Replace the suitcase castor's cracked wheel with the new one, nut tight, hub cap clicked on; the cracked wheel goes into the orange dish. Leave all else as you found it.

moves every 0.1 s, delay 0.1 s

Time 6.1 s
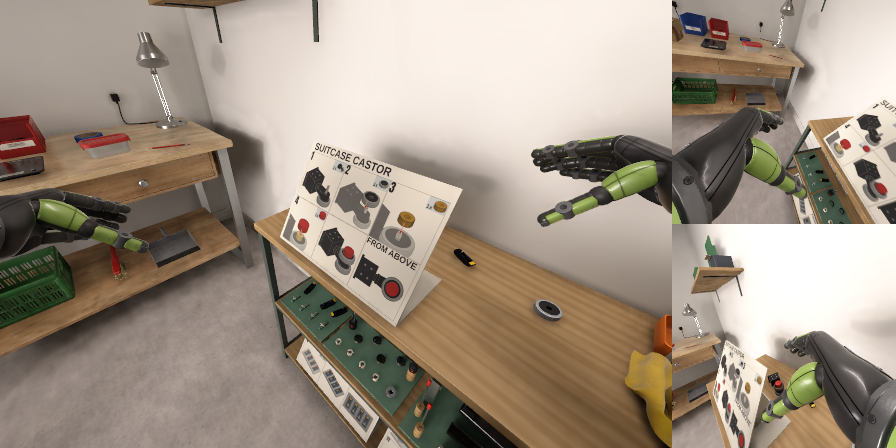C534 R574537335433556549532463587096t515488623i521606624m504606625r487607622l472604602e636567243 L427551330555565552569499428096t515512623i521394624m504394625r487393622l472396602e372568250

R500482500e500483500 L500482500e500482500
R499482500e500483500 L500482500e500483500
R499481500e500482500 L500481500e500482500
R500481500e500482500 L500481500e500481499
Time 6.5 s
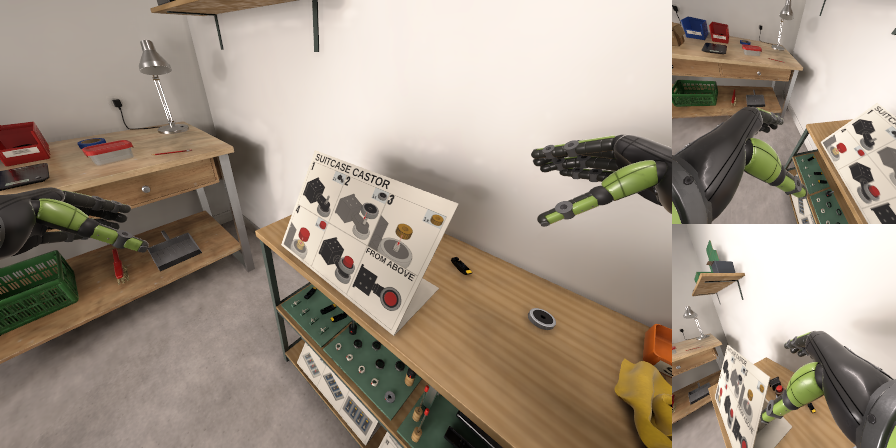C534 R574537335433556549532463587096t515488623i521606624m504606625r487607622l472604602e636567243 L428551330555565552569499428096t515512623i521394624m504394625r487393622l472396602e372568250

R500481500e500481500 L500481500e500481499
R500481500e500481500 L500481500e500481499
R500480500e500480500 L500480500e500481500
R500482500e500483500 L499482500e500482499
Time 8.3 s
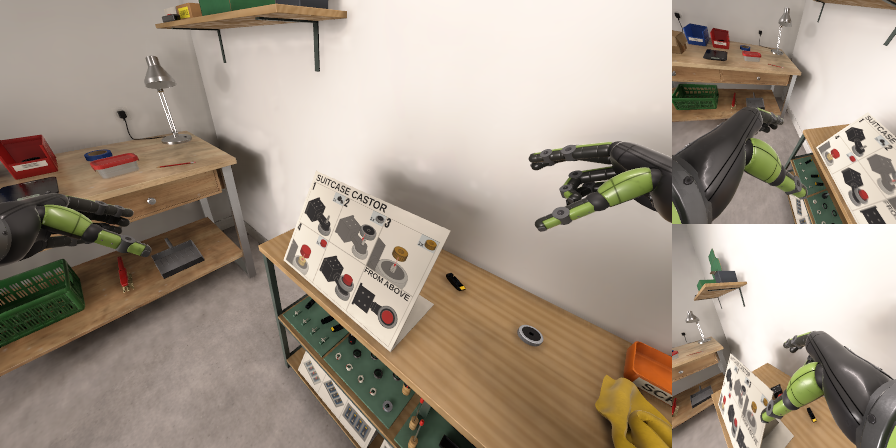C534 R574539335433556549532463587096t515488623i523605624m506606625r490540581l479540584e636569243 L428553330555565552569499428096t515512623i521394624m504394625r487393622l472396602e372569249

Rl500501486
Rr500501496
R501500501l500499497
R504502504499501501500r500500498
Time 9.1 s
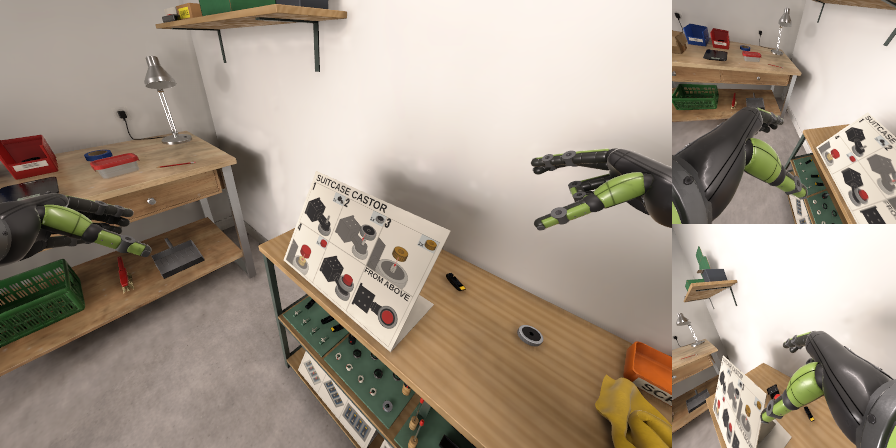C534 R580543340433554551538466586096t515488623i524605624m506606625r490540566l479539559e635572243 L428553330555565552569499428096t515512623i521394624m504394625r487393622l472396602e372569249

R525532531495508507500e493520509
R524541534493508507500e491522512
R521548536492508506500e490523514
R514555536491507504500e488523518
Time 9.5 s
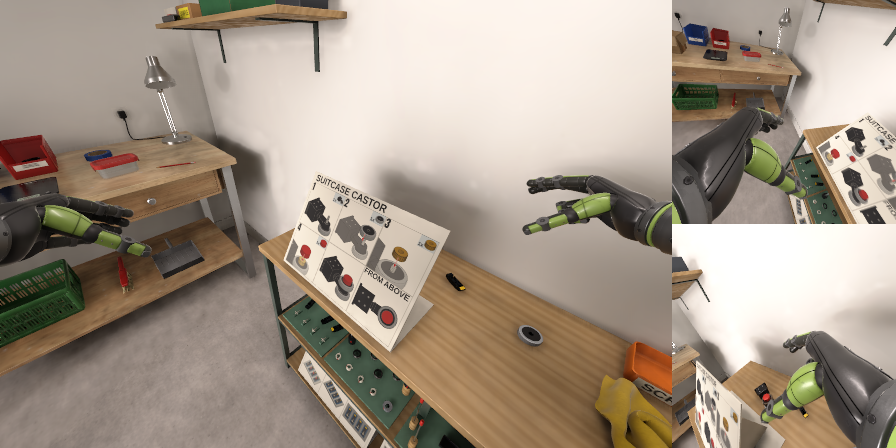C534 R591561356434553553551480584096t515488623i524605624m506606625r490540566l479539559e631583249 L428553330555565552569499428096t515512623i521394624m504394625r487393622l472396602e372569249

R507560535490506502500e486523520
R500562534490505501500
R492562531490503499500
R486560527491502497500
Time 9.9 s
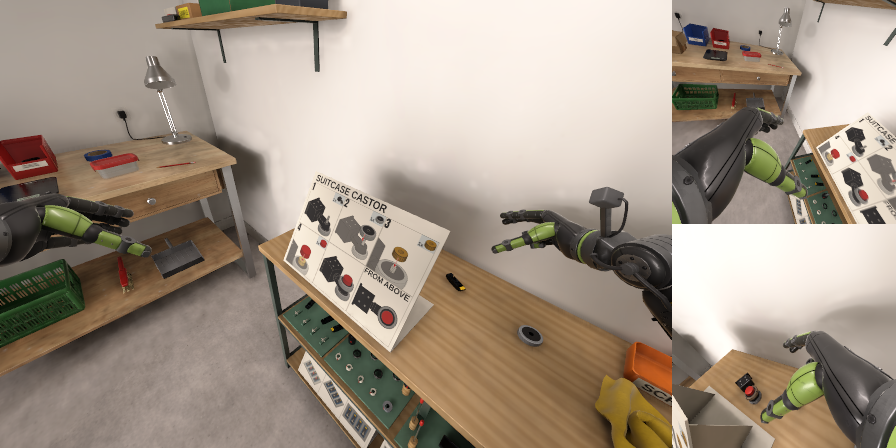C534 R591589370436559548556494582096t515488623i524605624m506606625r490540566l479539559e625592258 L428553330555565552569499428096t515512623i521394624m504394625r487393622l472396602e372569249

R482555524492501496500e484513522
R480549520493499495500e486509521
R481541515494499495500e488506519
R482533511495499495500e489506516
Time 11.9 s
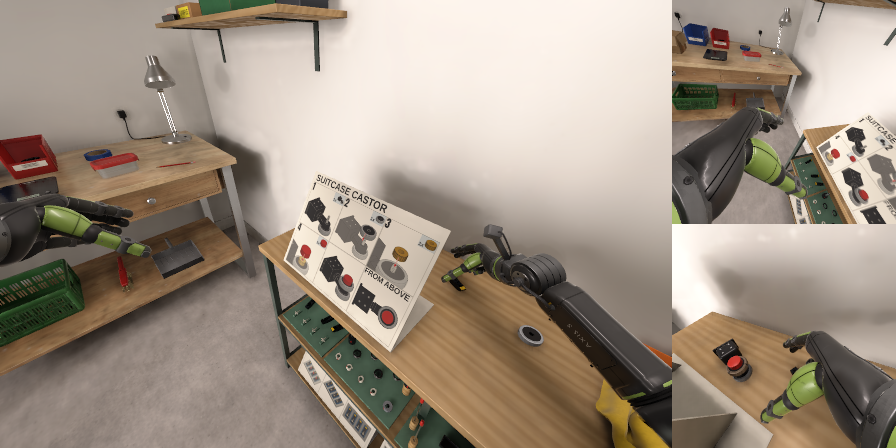C534 R578618381442573536554500584096t515488623i524605624m506606625r490540566l479539559e616597270 L428553330555565552569499428096t515512623i521394624m504394625r487393622l472396602e372569249

R477506519499498498500t500512501i500487500m500488500
R477506521498498498500t500512500i500491500m500488500
R476506522499498498500t500506500m500495500
R476506522499498498500t500506500m500495500
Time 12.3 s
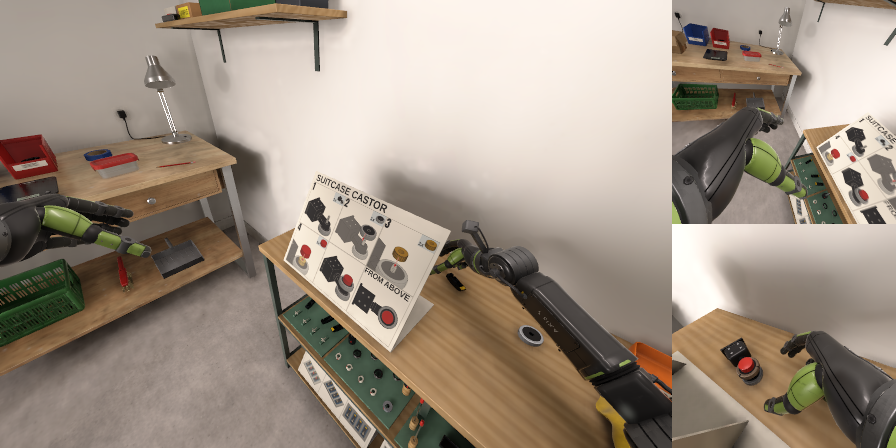C534 R570621389443575533551500586075t515501624i524589625m506593625r490540566l479539559e608599279 L428553330555565552569499428096t515512623i521394624m504394625r487393622l472396602e372569248

R477507519499499498500t500504500i500498500
R480508517499499498500t500514500i499493500m500493500r500500498l500501498
R483511512t500505500i500498500m500498500r500500499l501500500
R487511509t500498500i500502500l500500501
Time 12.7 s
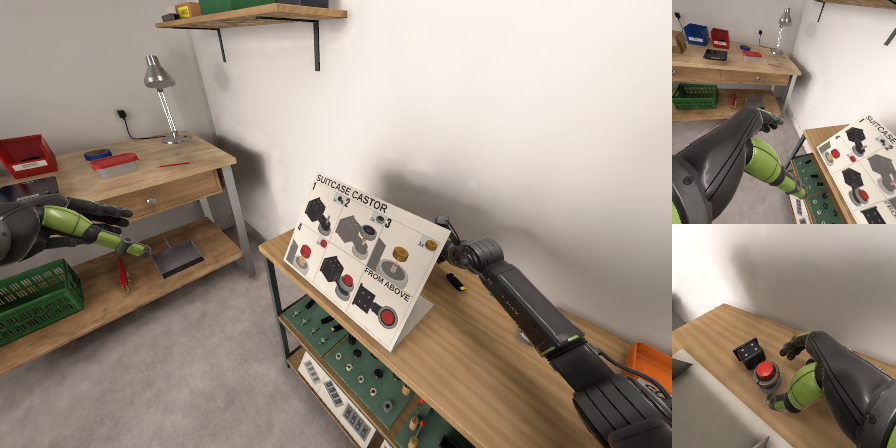C534 R560625397444577530549501587061t515509624i524585626m506587625r490540566l478539559e598599288 L428553330555565552569499428096t515512623i521394624m504394625r487393622l472396602e372569248

R490512506r500500501
R492510505
R496506502
hold
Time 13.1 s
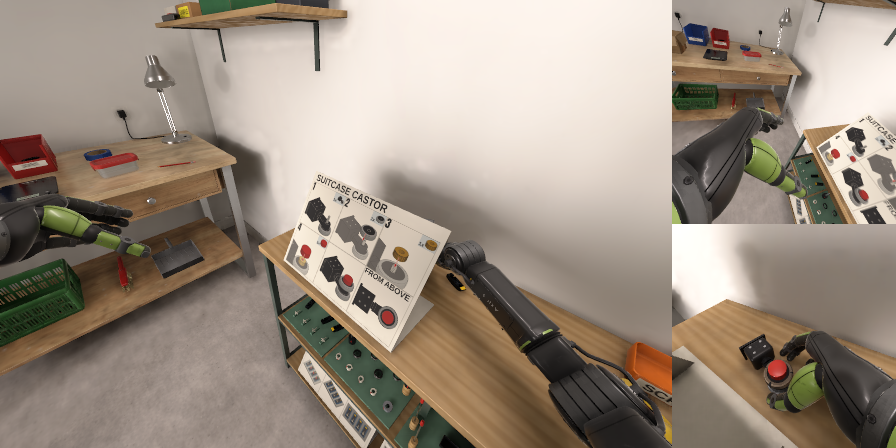C534 R555630401445578530549500587063t515508624i524586626m506586625r490540566l478539560e593600291 L428553330555565552569499428096t515512623i521394624m504394625r487393622l472396602e372569248

hold
R501499499t500506500i500495500m500494500
Rt500512500i500489500m500488500
Rt500512500i500489500m500488500
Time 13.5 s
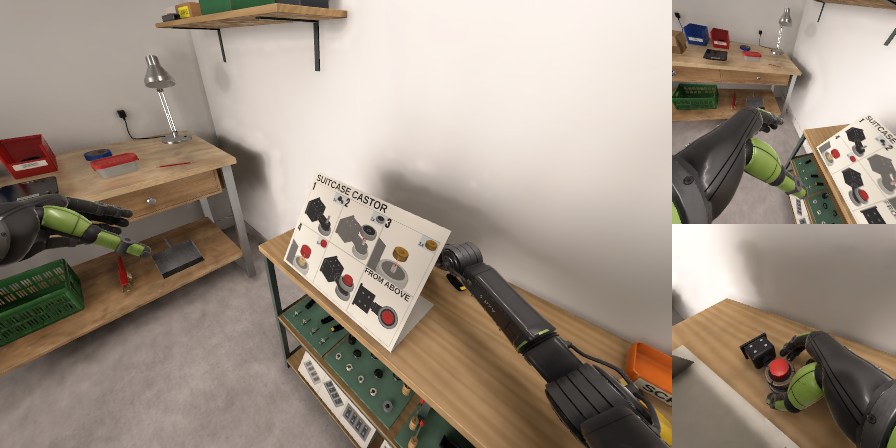C534 R554631401445578531549500587054t515513625i524582626m506581625r490540566l478539560e593600291 L428553330555565552569499428096t515512623i521394624m504394625r487393622l472396602e372569248

Rt500511500i500488500m500488500
Rt500504499i500498499m500498499l501500499
Rt502520496i499492498m500493497r500500497l501500497
Rt503535489i498486496m500487494
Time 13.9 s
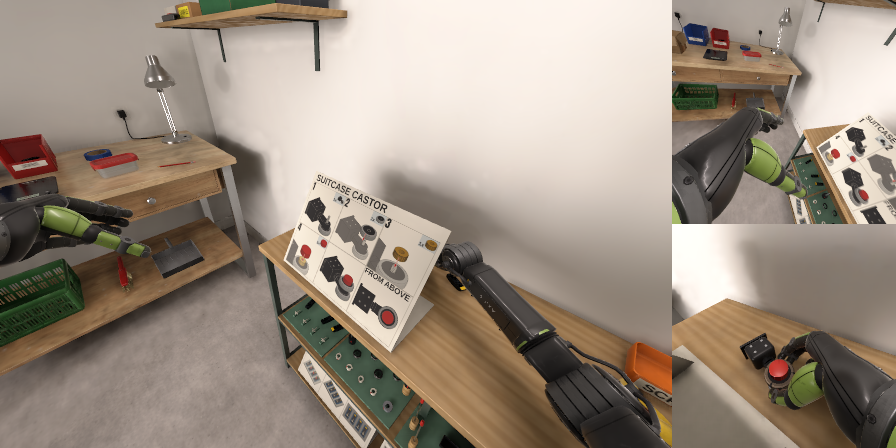C534 R554631401445578531549500587044t515517624i524577625m506575625r490540566l479539559e593600291 L428553330555565552569499428096t515512623i521394624m504394625r487393622l472396602e372569248

Rt504537488i498482496m500484494r500500497
R501497499t504538487i498478495m500480494r500500497l501500497
R502492500i497476495r500500497
R504487500m500485495r500500497
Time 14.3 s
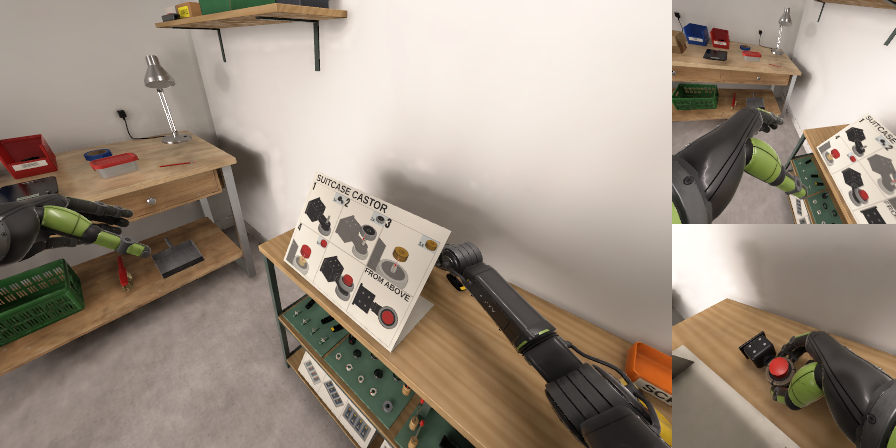C534 R554630401445577531549500587038t514521624i526577625m506570624r491540561l479539555e593600291 L428553330555565552569499428096t515512623i521394624m504394625r487393622l472396602e372569248

R506483500t505537487m500487495r500500497l500500498
R508481500
R509480500i496476494r500501497l500500498
R508481499t505536487m500488496l500501498e503495502
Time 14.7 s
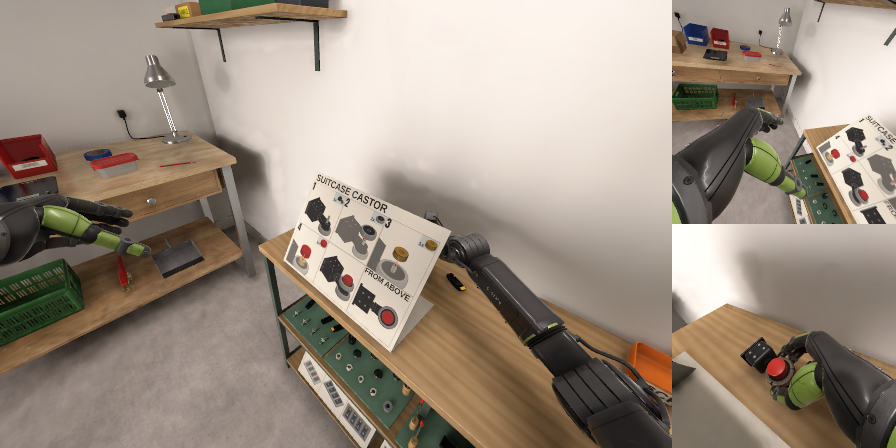C534 R557624401445578531549500587038t514521624i525577626m505570624r491540559l479539553e595598292 L428553330555565552569499428096t515512623i521394624m504394625r487393622l472396602e372569248

R505488499
R502495499t505535488i497477494m501489496r499501499
hold
Rr499501499l500501499
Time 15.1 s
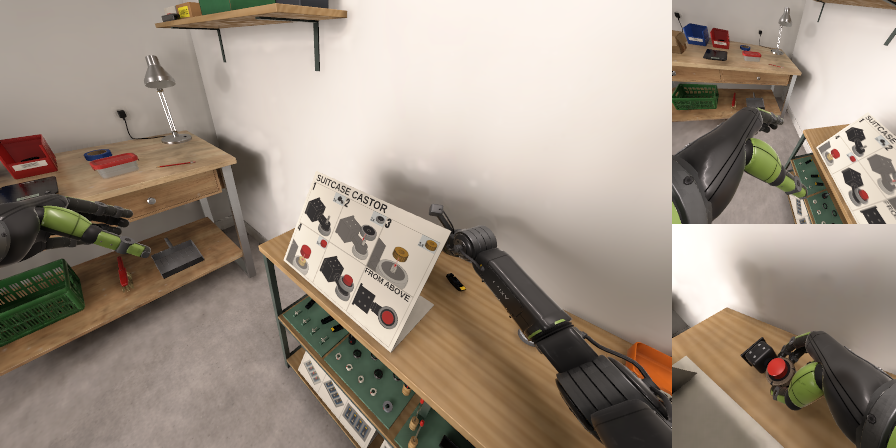C534 R559620402445578530549500587038t514521624i525577625m505570624r490541557l479540552e596596292 L428553330555565552569499428096t515512623i521394624m504394625r487393622l472396602e372569248

hold
R500498498501500501500
R501498497502500503500t506534488r500502499l500501500
R503497497502500506500
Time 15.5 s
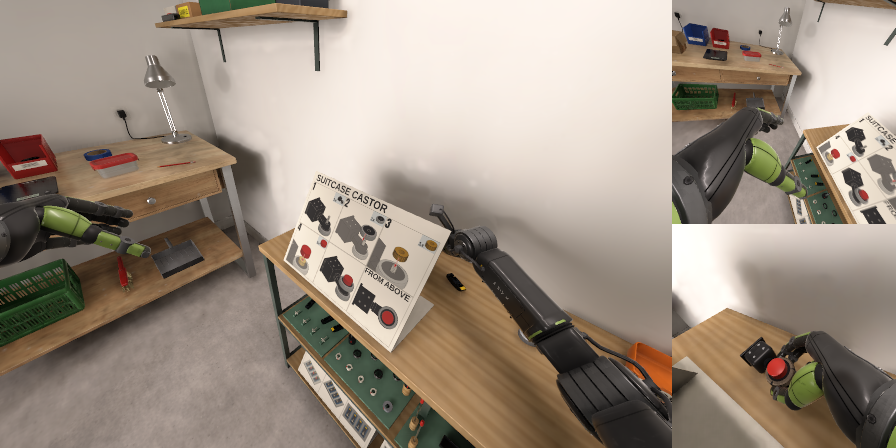C534 R559620401444576531549500587038t514521624i525577625m506570624r490542556l478541551e596597292 L428553330555565552569499428096t515512623i521394624m504394625r487393622l472396602e372569248

R505497496503501509500
R505497496503501510500
R504498495503501510500
R504496496504501509500i496477494m500490497
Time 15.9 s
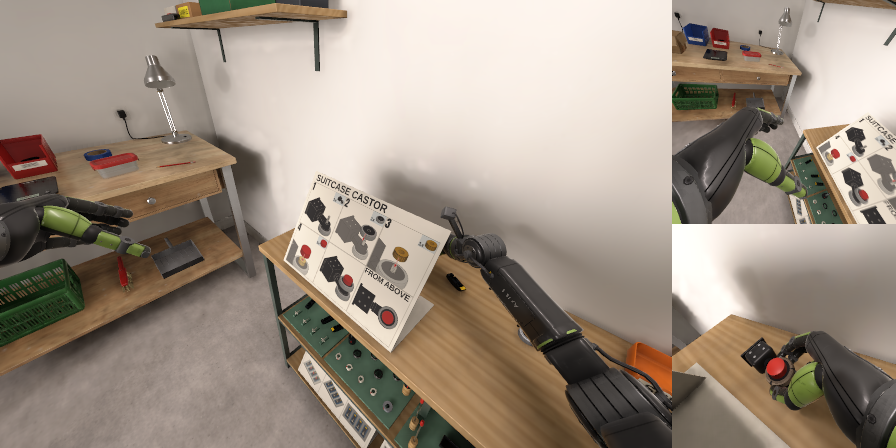C534 R560619400435568534549504587038t515521624i525577625m506569624r490543556l478542551e598598289 L428553330555565552569499428096t515512623i521394624m504394625r487393622l472396602e372569248

R503497496503500508500
R503497497502500507500
R502498497501500504500
hold
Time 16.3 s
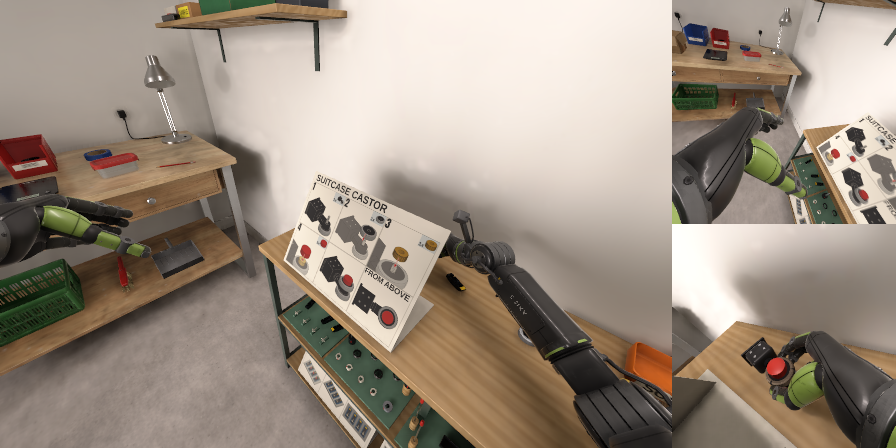C534 R561619399428560536549506587038t516521624i525577625m505570624r490543556l478542551e600600286 L428553330555565552569499428096t515512623i521394624m504394625r487393622l472396602e372569248

R500498499t505535488i496476494
hold
hold
Rt504536487i497475494m501489497
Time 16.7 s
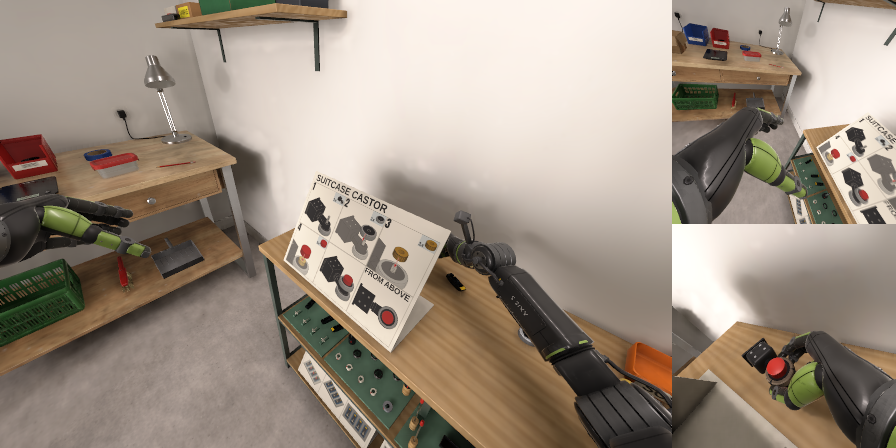C534 R561619399428559537549506587038t516521624i524578625m505569624r490543556l478542551e600600286 L428553330555565552569499428096t515512623i521394624m504394625r487393622l472396602e372569248

hold
B496497500
B489491500
B480483500
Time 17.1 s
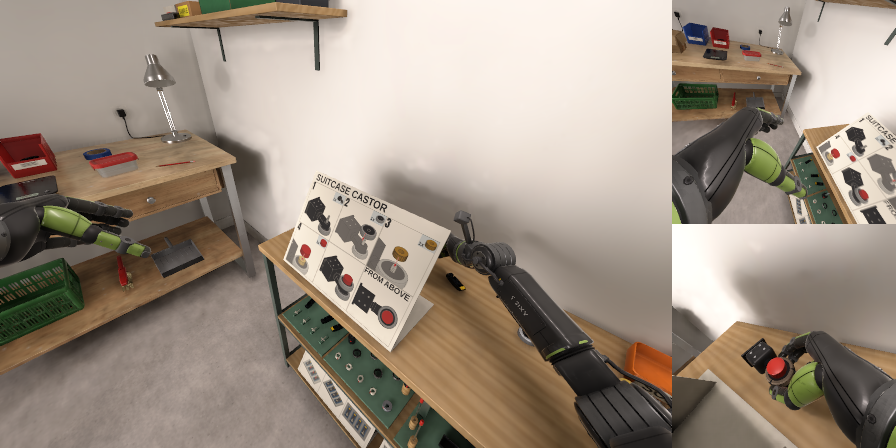C534 R561619399428560536549506587038t516521624i524578626m505569624r490543556l478542551e600600285 L428553330555565552569499428096t515512623i521394624m504394625r487393622l472396602e372569248

Rt503535488m501490497 B472476500
B465469500
B459464500
B454461500
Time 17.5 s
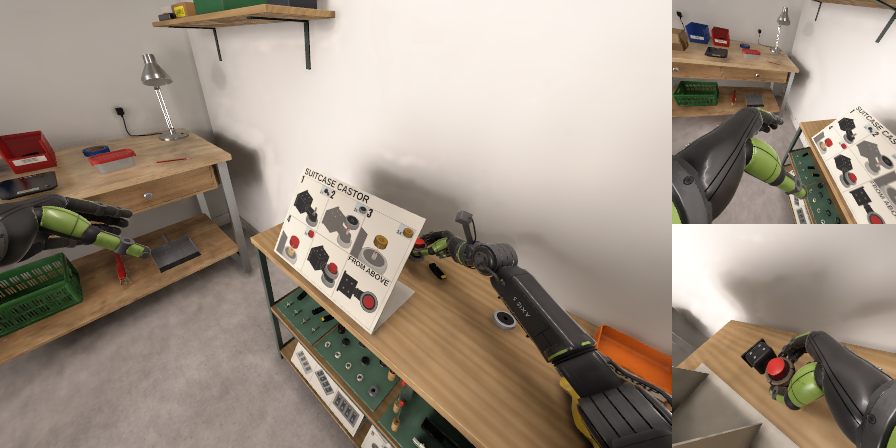C534 R561619399428559537549506587038t516521624i524578626m506569624r490543556l478542551e601600285 L428553329555565552569499428096t515512623i521394624m504394625r487393622l472396602e372569248

B451458500
B449456500
Rt503534488i497476494m500491497 B449456499
B450457499
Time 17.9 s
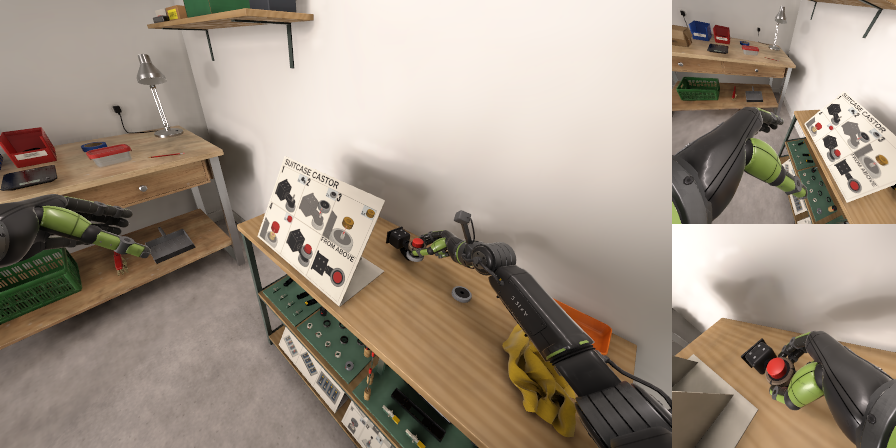C534 R561619399428560537549506587038t516521624i524578626m506569624r490543556l478542551e597600288 L428553330555565552569499428096t515512623i521394624m504394625r487393622l472396602e369569251

B452460500
B457463500
B463468500
B469473500
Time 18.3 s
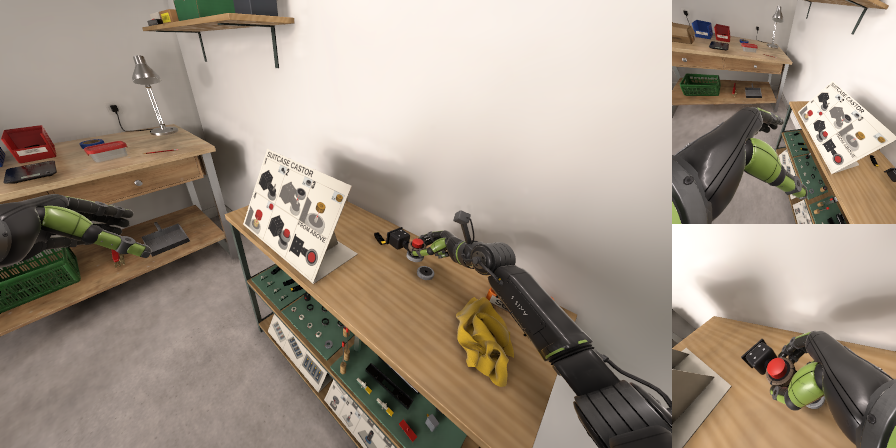C534 R560618400428559537549506587038t515521624i524578625m505570624r490543556l478542551e599600287 L427553330555565552569499428096t515512623i521394624m504394625r487393622l472396602e371569249

B476480500
B485487500
B494494500
hold
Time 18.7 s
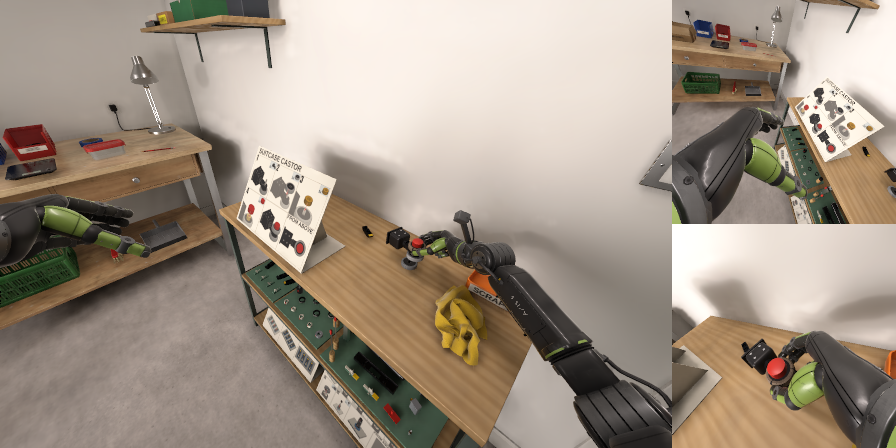C534 R560618400428559537549506587038t515521624i524578625m505570624r490543556l478542551e598600287 L427552330555565552570500428096t515512623i521394624m504394625r487393622l472396602e370569250

hold
hold
hold
hold
